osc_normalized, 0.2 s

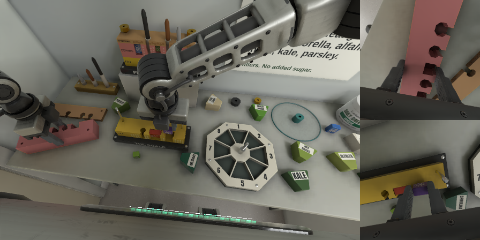R 337 61 94, 14 0 -99, -5 -100 0, 27. L 308 410 39, -1 0 -100, 94 33 -1, 52. Base. Head 5 57. Camera 110 6 480, 54 5 -84, 9 -100 0

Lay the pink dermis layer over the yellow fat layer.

[-0.006, -0.007, -0.020, 0.000, 0.000, 0.000, 0.99, 0.000, 0.000, 0.000, 0.000, 0.000, 0.000, 0.24, 0.000, 0.000, 0.000, 0.000, 0.000]
